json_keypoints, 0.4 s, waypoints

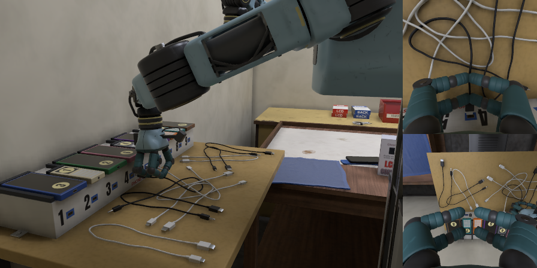R 375 -206 1125, 7 0 -100, -1 100 0, 12, tips 19 -14 109, 19 14 109, -19 15 109, -19 -14 109. L 483 71 877, -10 8 -99, 1 100 8, 0, tips 19 5 110, 19 -6 110, -19 -6 108, -19 5 108. Base. Camera 79 779 1199, 36 -90 -24, -93 -37 -1
{"right": {"points": [367.3, -205.7, 1245.1, 375.4, -222.0, 1125.4, 375.2, -189.8, 1125.3], "thumb": [18.6, -14.3, 109.2], "index": [18.6, 14.1, 108.8], "middle": [-18.6, 14.6, 108.7], "ring": [-18.6, -14.2, 109.1]}, "left": {"points": [494.8, 61.0, 996.3, 482.6, 81.1, 878.2, 482.4, 61.2, 876.5], "thumb": [18.6, 4.5, 109.8], "index": [18.6, -6.4, 110.2], "middle": [-18.6, -5.7, 107.8], "ring": [-18.6, 5.5, 107.8]}, "base": [0.0, 0.0, 0.000]}

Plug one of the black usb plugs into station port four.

{"right": {"points": [366.8, -205.2, 1245.5, 374.9, -221.3, 1125.8, 374.7, -189.5, 1125.7], "thumb": [18.6, -14.5, 108.8], "index": [18.6, 14.8, 108.8], "ring": [-18.6, -14.7, 109.1]}, "left": {"points": [497.0, 61.8, 995.4, 485.6, 81.9, 877.2, 485.4, 61.4, 875.5], "thumb": [18.6, -4.0, 102.8], "index": [18.6, 6.6, 99.7], "middle": [-18.6, 2.9, 100.8], "ring": [-18.6, -2.5, 100.7]}, "base": [0.3, 0.0, 0.000]}
